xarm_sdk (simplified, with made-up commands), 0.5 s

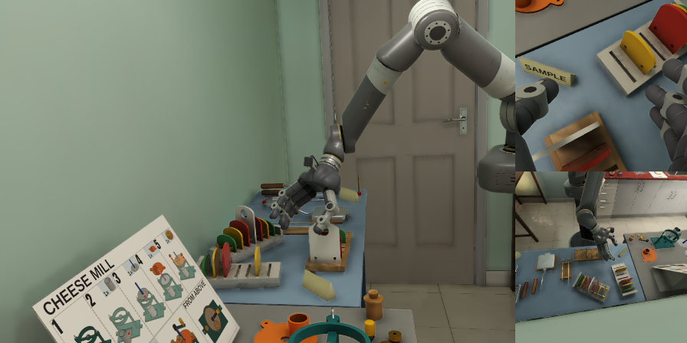R 553 396 983, 14 70 -70, 98 -18 2, 97, tips 0 -59 176, 30 73 178, 0 61 178, -30 73 178. Base. Camera -89 1503 1395, 56 -80 -20, -83 -56 -8
arm.set_servo_cartesian([553.5, 396.2, 982.7, 178.1, -45.4, 80.9])
arm.set_gripper_position(542)
arm.move_thumb(0.0, -59.5, 175.5)
arm.move_index(30.3, 72.8, 177.9)
arm.move_middle(0.0, 61.0, 177.6)
arm.move_ring(-30.3, 72.9, 177.9)
base.move(0.0, 0.0, 0.0)

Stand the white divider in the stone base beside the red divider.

arm.set_servo_cartesian([523.0, 362.0, 990.7, 178.8, -45.8, 101.0])
arm.set_gripper_position(543)
arm.move_thumb(0.0, -59.3, 175.6)
arm.move_index(30.3, 72.6, 178.0)
arm.move_middle(0.0, 61.1, 177.5)
arm.move_ring(-30.3, 72.6, 178.0)
base.move(-0.1, 0.0, 0.0)
